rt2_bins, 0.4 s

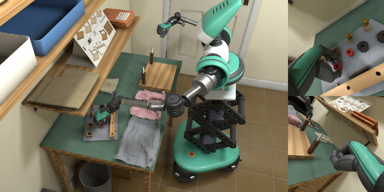R 478 -417 163, 31 41 -86, 53 68 51, 0, tips 35 65 102, 20 42 64, 5 40 64, -10 38 59, -22 37 55. L 648 446 42, 0 1 -100, -95 -30 -1, 19, tips 14 -29 124, 24 -63 125, 6 -64 125, -10 -43 56, -22 -42 51. Base. Camera 133 1469 1286, 18 -72 -67, -97 -25 0

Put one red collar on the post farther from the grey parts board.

0 128 128 128 128 128 128 255 128 128 128 128 128 128 128 128 128 128 128 128 128 128 128 128 127 137 128 128 128 244 128 128 128 128 128 128 128 128 128 128 128 128 128 128 128 128 128 128
